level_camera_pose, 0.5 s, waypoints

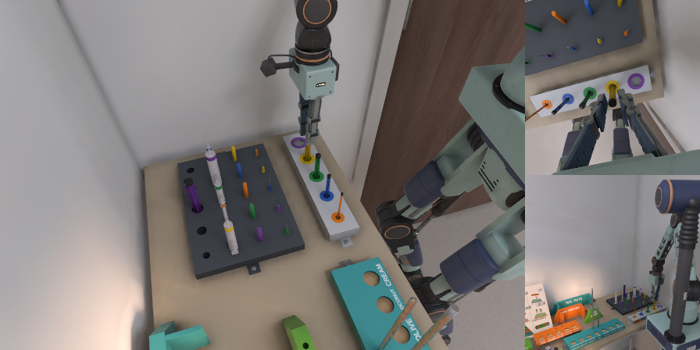R 70 515 583, 0 100 0, -27 0 96, 23. Base. Camera 608, -5 75 66, 100 6 0
R518629396500600500473500596023 B500500500

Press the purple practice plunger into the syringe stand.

R517618395499600500473500596034
